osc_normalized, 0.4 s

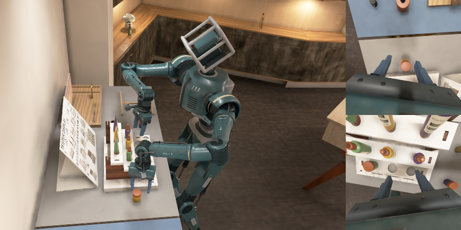R 390 3 158, 16 2 -99, 13 -99 0, 62. L 495 333 99, 8 14 -99, 85 -52 -1, 62. Base. Camera 860 1216 1188, -39 -72 -58, -91 41 10

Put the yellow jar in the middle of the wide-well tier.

[0.051, -0.565, 0.007, -0.015, 0.077, 0.405, -0.13, -0.010, -0.229, -0.284, 0.098, -0.043, 0.098, -0.13, 0.000, 0.000, 0.000]
